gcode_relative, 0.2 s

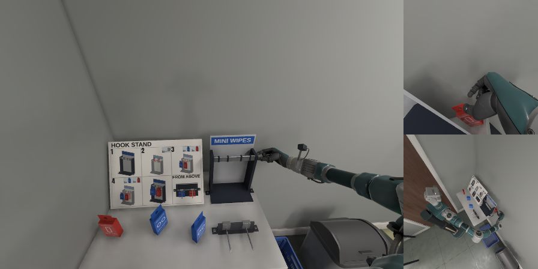R 540 -540 149, 56 76 -33, 80 -59 0, 8, tips 15 31 125, 15 63 125, 6 44 74, -10 40 66, -22 39 60. Base. Head -24 30. Camera 135 -44 613, 79 -35 -50, -41 -91 0

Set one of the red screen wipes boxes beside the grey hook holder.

G91 G1 X12.7 Y6.1 Z-4.9 A-0.2 B0.0 C0.3 S7.1
